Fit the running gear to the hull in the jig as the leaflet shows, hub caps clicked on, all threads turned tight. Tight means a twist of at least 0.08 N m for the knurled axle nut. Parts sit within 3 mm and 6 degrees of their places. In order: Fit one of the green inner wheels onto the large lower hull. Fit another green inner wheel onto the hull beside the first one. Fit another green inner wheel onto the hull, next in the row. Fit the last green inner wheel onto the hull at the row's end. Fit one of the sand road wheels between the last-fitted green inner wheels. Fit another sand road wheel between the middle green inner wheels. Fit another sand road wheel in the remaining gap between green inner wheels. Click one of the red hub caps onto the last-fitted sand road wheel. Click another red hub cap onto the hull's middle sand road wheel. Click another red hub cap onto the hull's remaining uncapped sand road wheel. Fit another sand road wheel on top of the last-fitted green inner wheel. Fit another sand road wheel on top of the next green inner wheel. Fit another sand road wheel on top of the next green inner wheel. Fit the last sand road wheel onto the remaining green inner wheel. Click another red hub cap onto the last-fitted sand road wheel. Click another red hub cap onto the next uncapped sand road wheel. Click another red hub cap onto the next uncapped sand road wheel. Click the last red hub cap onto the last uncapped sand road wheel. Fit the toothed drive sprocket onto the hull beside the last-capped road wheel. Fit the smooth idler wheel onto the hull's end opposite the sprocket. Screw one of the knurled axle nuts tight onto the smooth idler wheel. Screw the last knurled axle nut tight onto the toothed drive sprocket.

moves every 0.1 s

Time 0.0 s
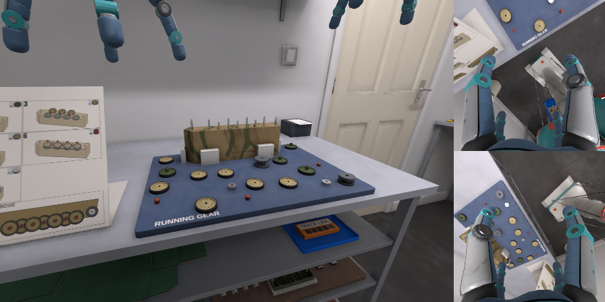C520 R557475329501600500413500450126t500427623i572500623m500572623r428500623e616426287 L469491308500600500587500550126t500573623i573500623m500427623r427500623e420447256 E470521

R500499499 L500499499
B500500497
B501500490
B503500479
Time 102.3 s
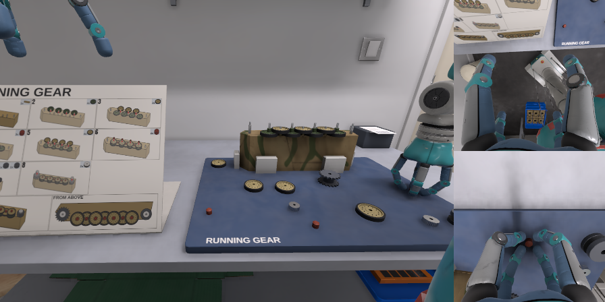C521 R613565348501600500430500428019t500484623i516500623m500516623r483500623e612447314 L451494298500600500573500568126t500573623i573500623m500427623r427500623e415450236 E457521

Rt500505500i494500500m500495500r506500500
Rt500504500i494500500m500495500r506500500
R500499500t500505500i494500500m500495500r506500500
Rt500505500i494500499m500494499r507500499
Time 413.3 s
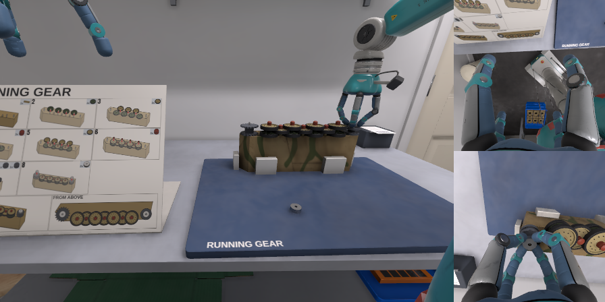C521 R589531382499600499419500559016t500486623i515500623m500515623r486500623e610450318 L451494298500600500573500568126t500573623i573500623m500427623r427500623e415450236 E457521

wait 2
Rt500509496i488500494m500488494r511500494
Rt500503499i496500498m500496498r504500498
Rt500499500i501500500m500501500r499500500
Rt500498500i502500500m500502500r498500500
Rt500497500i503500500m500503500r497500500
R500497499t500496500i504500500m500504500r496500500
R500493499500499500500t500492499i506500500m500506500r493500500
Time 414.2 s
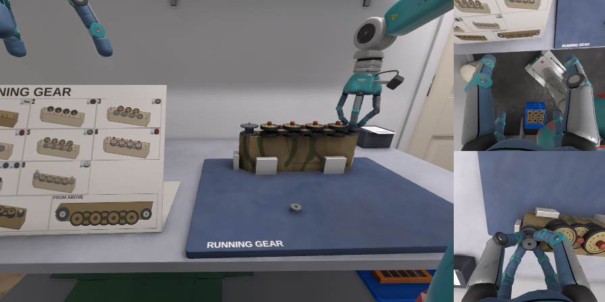C521 R589530382499600499420500560023t500482624i519500624m500519623r482500623e610450318 L451494298500600500573500568126t500573623i573500623m500427623r427500623e415450236 E457521

R499488498500497500500t500494500
R492484492500491500500t500497500
R483482484500484500500t500499500
R474487475501482500500
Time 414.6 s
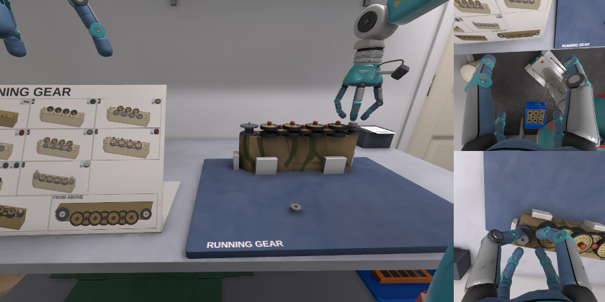C520 R587522379499600499413500550033t500476624i523500624m500523623r477500623e611443315 L451492300500600500574500567126t500573623i573500623m500427623r427500623e414448239 E457521

R467496469500482500500
R464506467500482500500
R465515468500482500500
R467521469500481500500
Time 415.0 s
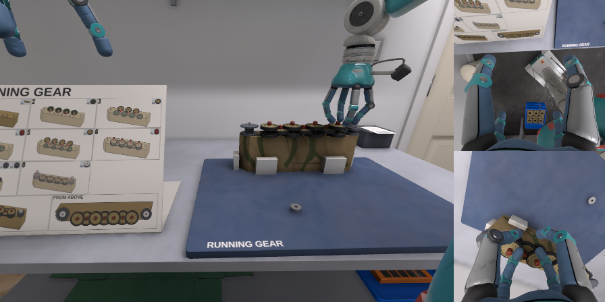C521 R571527365500600500403500522034t500476623i524500624m500523623r476500623e609441312 L451494298500600500573500568126t500573623i573500623m500427623r427500623e415450236 E457521

R468524470500481501500
R469526470500482501500
R469527470499482500500
R469527471499481500500
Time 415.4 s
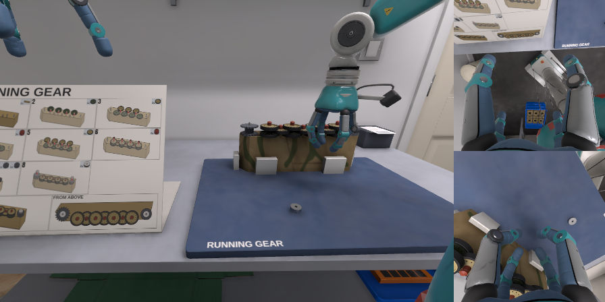C521 R558537353500600500400500498034t500476623i524500624m500523623r476500623e610448318 L451494298500600500573500568126t500573623i573500623m500427623r427500623e415450236 E457521

R469527472500481500500
R470527471500482500500
R470526471500482500500e492545521
R473523474500482500500
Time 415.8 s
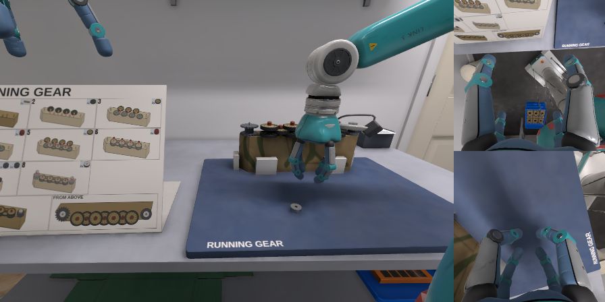C521 R543551339500600500406500466034t500476623i524500624m500523623r476500623e608467327 L451494297500600500573500568126t500573623i573500623m500427623r427500623e415450236 E457521

R476520478500482500500
R484516484500487500500
R491512490500493500500
R496508495500497500500
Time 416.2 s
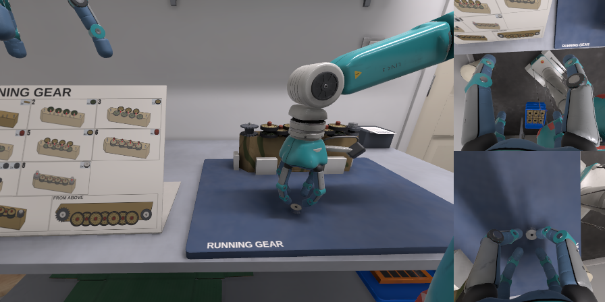C521 R535559332500600500414500448034t500476623i524500624m500523623r476500623e604481331 L451494297500600500573500568126t500573623i573500623m500427623r427500623e415450236 E457521

R499504498
hold
R501500500
hold
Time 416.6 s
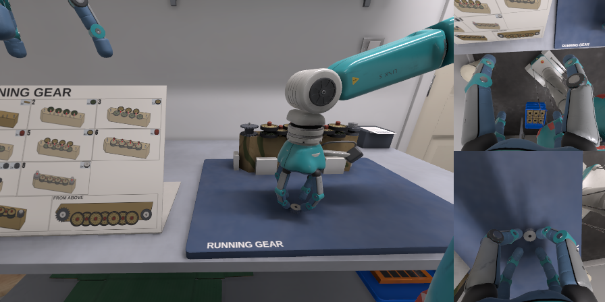C521 R535560332500600500415500448034t500476623i524500624m500523623r476500623e603482332 L451494297500600500573500568126t500573623i573500623m500427623r427500623e415450236 E457521

hold
hold
R502500499
R503502498
R503503498
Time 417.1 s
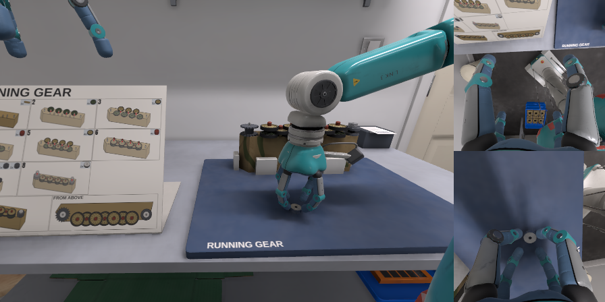C521 R536561332501600500415500448034t500476623i524500624m500523623r476500623e604482331 L451494298500600500573500568126t500573623i573500623m500427623r427500623e415450236 E457521

R501504499
R500504500
R500503500
R500503499
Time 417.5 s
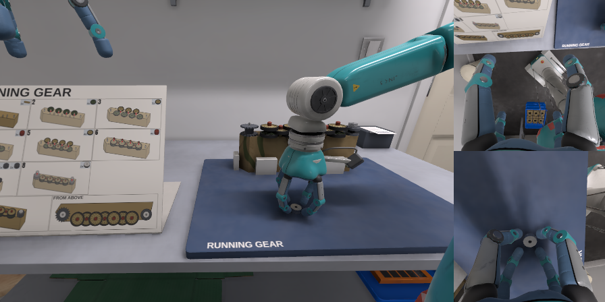C521 R536563332500600500415500448034t500476623i524500624m500523623r476500623e604484331 L451494298500600500573500568126t500573623i573500623m500427623r427500623e415450236 E457521

R500504499
R501504499
R501503500
R500499500
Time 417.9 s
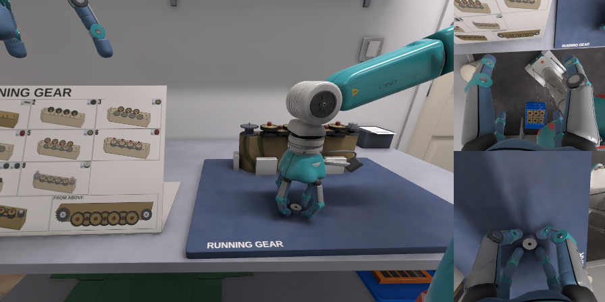C521 R536564332500600500415500448034t500476623i524500623m500523623r476500623e603485332 L451494298500600500573500568126t500573623i573500623m500427623r427500623e415450236 E457521

hold
hold
R501499499
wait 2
R501498500t500505500i494500500m500495500r505500500
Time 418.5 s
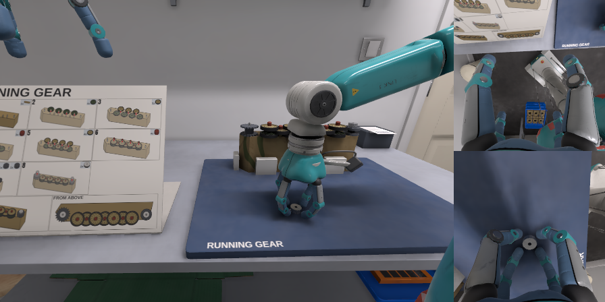C521 R536564331500600500415500448034t500476623i523500623m500523623r476500623e603485331 L451494298500600500573500568126t500573623i573500623m500427623r427500623e415450236 E457521

hold
Rt500506500i494500500m500495500r505500500
Rt500506500i494500500m500494500r505500500
Rt500505500i494500500m500494500r505500500
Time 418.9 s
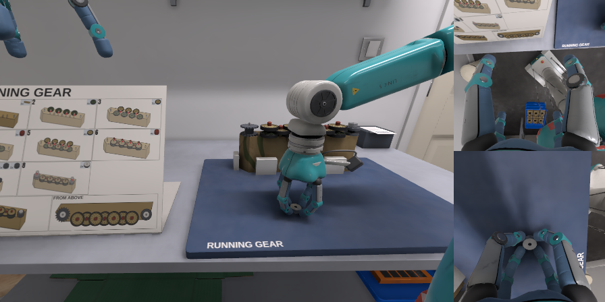C521 R536564332500600500415500448022t500483623i517500624m500518623r482500623e604484331 L451494298500600500573500568126t500573623i573500623m500427623r427500623e415450236 E457521

Rt500506500i494500500m500494500r505500500
Rt500501499i498500499m500498499r502500499
R500499499t500505497i492500496m500492496r507500497
Rt500509495i487500493m500487493r512500494
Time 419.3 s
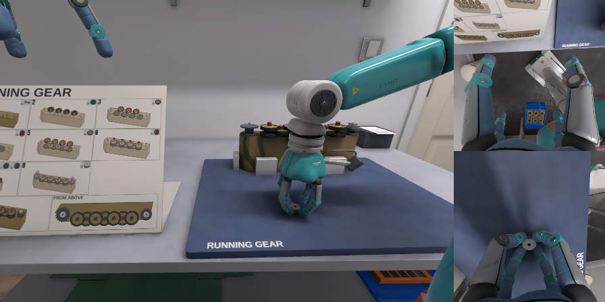C521 R536564332500600500415500448017t500485623i515500624m500516624r484500624e604484331 L451494298500600500573500568126t500573623i573500623m500427623r427500623e415450236 E457521

Rt500511494i484500491m500484491r516500492
Rr515500492
Rm500485492
R500498500t500510495
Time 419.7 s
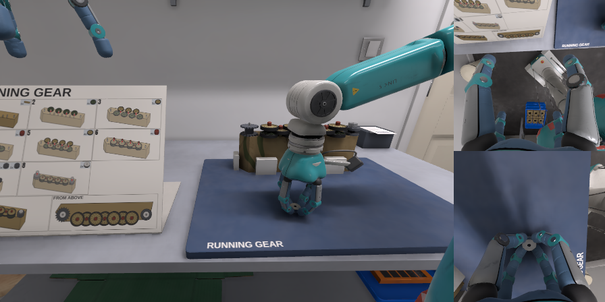C521 R536564331500600500415500448015t500486623i514500623m500515623r485500623e604484331 L451494298500600500573500568126t500573623i573500623m500427623r427500623e415450236 E457521

R500493500
R500486502
R497478509
R493472518500501501500
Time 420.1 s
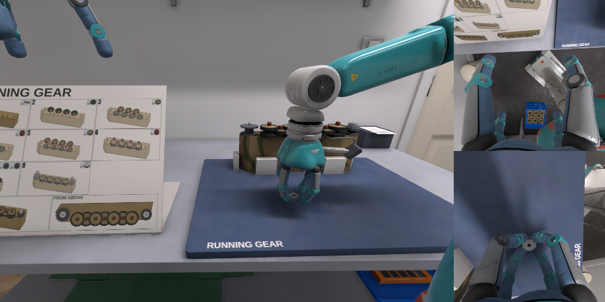C521 R535559333500600500415500448015t500486623i514500623m500515623r485500623e604481332 L451494298500600500573500568126t500573623i573500623m500427623r427500623e415450236 E457521

R489468528
R486465535500501500500
R485464538500501500500
R485464539500501500500
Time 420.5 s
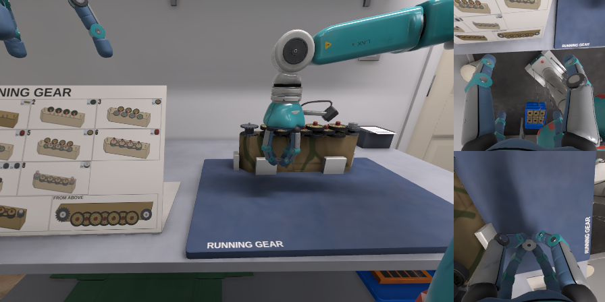C521 R529542350500600499414500450015t500486623i514500623m500515623r485500623e600478334 L451494298500600500573500568126t500573623i573500623m500427623r427500623e415450236 E457521

R485465538500501500500
R485465538
R484468540
R484472541501501500500
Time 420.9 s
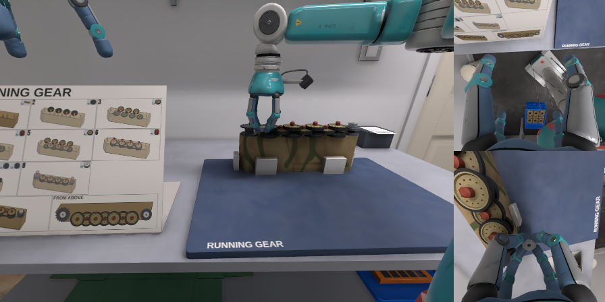C521 R522528367500600499413499450015t500486623i514500623m500515623r485500623e590479339 L451494298500600500573500568126t500573623i573500623m500427623r427500623e415450236 E457521

R485481537
R488488532500501500500
R492494523
R495497514
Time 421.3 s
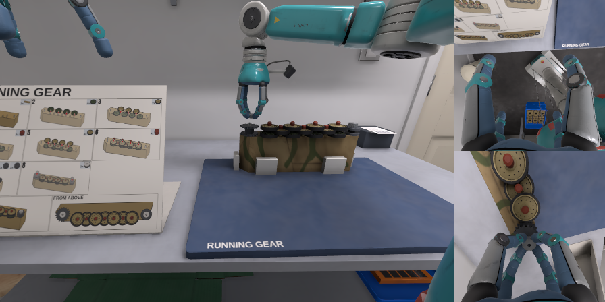C520 R518522382500600498412499453015t500486623i514500623m500515623r485500623e580479344 L451492300500600500574500567126t500573623i573500623m500427623r427500623e414448239 E457521

R497500506
R500502502501501500500
R501503500
R501502499
